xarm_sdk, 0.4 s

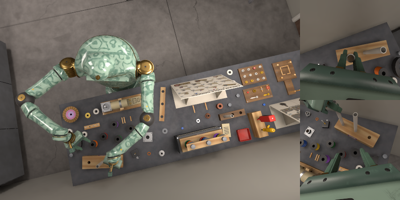R 579 -142 213, 38 38 -84, 71 -70 0, 61. L 724 35 156, 50 -18 -85, -34 -94 0, 19. Base. Camera 418 273 1405, -12 0 -99, -3 100 1
right.set_servo_cartesian([579.0, -141.8, 212.8, 179.9, -32.3, 45.4])
right.set_gripper_position(470)
left.set_servo_cartesian([723.9, 35.5, 156.1, 179.8, -32.0, -19.7])
left.set_gripper_position(146)
base.move(0.0, 0.0, 0.0)

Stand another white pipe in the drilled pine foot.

right.set_servo_cartesian([579.0, -142.1, 212.6, 179.9, -32.3, 45.4])
left.set_servo_cartesian([725.0, 35.2, 142.7, 179.8, -31.9, -19.2])
left.set_gripper_position(0)
base.move(0.0, -0.2, 0.0)
